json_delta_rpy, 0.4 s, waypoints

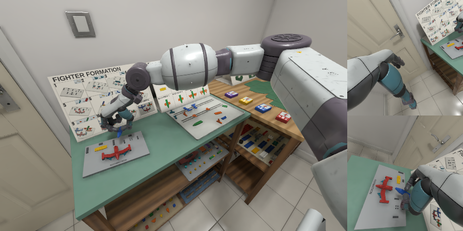R 720 -89 75, 0 -1 -100, 47 88 -1, 1, tips 24 42 134, 27 73 136, 8 55 79. L 541 346 244, 0 0 -100, -100 0 0, 119, tips 22 14 152, 30 -130 154, 6 -130 154. Base. Head -34 36. Camera 249 -49 452, 68 -45 -58, -55 -83 0

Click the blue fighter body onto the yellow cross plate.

{"right": {"position": {"x": 19.1, "y": 84.0, "z": -23.5}, "rotation": {"roll": 0.0, "pitch": 0.1, "yaw": 15.8}, "grip": 0.00, "thumb": {"thumb_x": 0.8, "thumb_y": 5.0, "thumb_z": -2.1}, "index": {"index_x": 0.7, "index_y": -4.7, "index_z": -2.1}, "middle": {"middle_x": 0.0, "middle_y": 0.0, "middle_z": -0.1}}, "left": {"position": {"x": 0.0, "y": -0.2, "z": -0.2}, "rotation": {"roll": -0.1, "pitch": 0.0, "yaw": 0.0}}, "base": {"forward": 0.0, "left": 0.1, "turn_left": 0.0}, "head": {"pan": 0.1, "tilt": 0.0}}
